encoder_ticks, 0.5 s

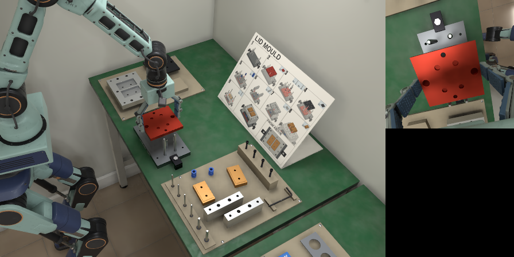R joints -2 25 -10 113 6 43 -113, 467 -54 99, -1 0 -100, -98 -19 1, 124. Torso joints 334. Base. Camera 267 -964 1059, 23 64 -73, 95 -32 1
2030,2333,1931,3336,2119,2532,760,124,334,0,0,2048

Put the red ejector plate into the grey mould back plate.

2041,2368,1942,3347,2129,2485,751,110,334,0,0,2048
